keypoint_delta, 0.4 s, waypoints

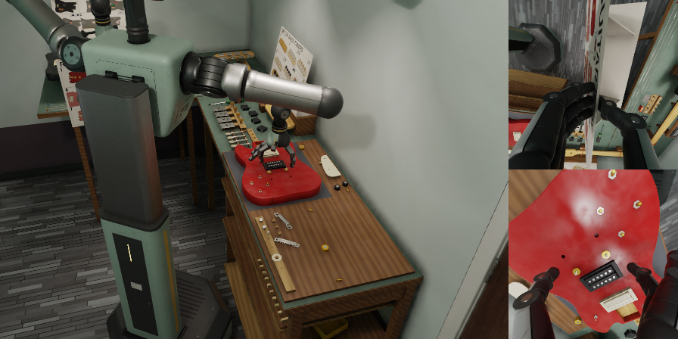R 113 1008 1451, -2 100 1, -98 -2 21, 104, tips 0 -62 145, 23 102 129, 0 60 147, -23 102 129. L -600 720 1793, -3 100 7, -42 -8 91, 0, tips 0 9 144, 23 -6 146, 0 -6 146, -23 -6 146. Base. Camera 1122, 1 59 81, 100 -2 0

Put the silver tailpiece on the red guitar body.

R506511429445500454560500552t500511500i500501500m500483500r500500501 L500499500501501501501501501t500478487i500515492m500513493r500514493 B500500500
